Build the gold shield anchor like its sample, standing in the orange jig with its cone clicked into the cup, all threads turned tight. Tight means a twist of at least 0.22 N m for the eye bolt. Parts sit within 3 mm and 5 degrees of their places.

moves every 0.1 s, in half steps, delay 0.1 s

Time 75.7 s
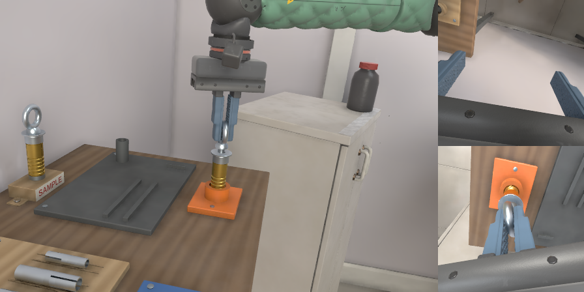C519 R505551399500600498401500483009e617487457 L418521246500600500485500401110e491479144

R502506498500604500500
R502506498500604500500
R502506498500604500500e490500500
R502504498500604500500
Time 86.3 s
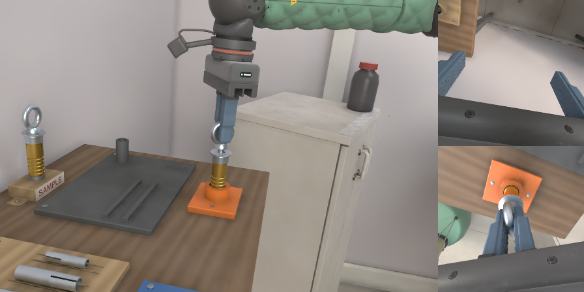C519 R505551399498600500470500595009e618488457 L417521246500600500485500401110e491480144

R503502497500528500500
hold
R502502498500502500500
hold
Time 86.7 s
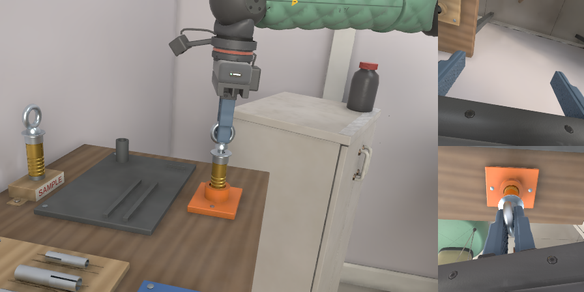C519 R505551399498600500491499600009e618488457 L417521246500600500485500401110e491479144

hold
R502500498500472500500
R502496498500434500500
R502492498500410500500e486494497
R503490497502400500500e488494499
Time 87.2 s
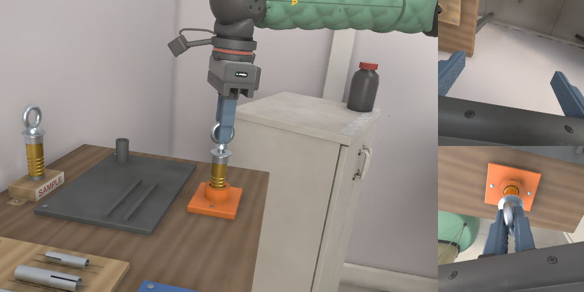C519 R505551399498600500476500597009e618488457 L417521246500600500485500401110e491479144

R503490497502396500500e488498499
R502492498500394498500e484498499
R502492498500394498500e484498499
R502492498500394500500e486498499
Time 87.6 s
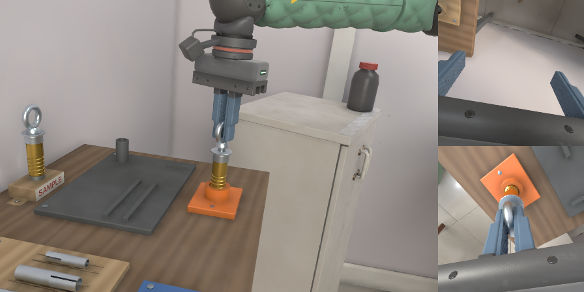C519 R505550399499600499411500545009e618487457 L417521246500600500485500401110e491479144

R502494498500402500500e486500499
R500494498500414500500
R500494498500438500500
R500494498500470500500
